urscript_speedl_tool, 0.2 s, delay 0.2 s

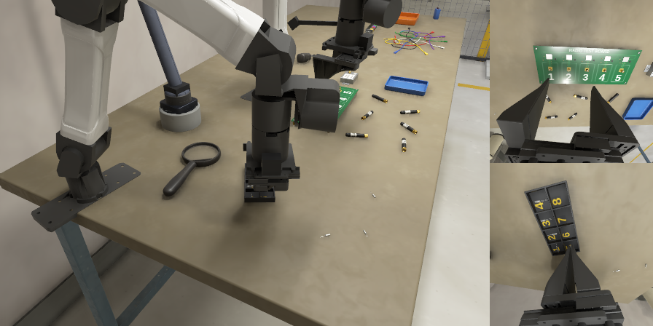R 33 405 518, -1 100 -1, 100 1 -1, 2. L 188 330 839, 0 100 5, 61 -4 79, 75. Camera 436, -1 57 82, 100 2 0

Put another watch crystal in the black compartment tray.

speedl(in_tool([0.003, -0.018, 0.032, 0.00, 0.00, 0.00]), a=5) # right
rq_move(250) # right
speedl(in_tool([0.000, 0.000, 0.000, 0.00, 0.00, 0.00]), a=5) # left
rq_move(0) # left
